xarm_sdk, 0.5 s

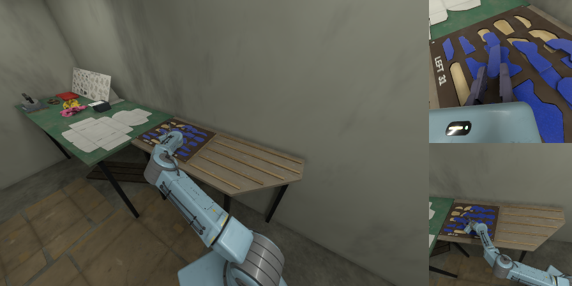R 896 67 62, 94 5 -33, 11 -98 14, 23. Head -26 38. Camera 17 147 620, 71 -35 -62, -44 -90 0
arm.set_servo_cartesian([895.9, 67.3, 62.3, 156.2, -69.1, 28.5])
arm.set_gripper_position(273)
head.move(-26.1, 38.0)

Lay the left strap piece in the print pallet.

arm.set_servo_cartesian([910.7, 73.0, 61.7, 155.7, -69.1, 31.8])
arm.set_gripper_position(203)
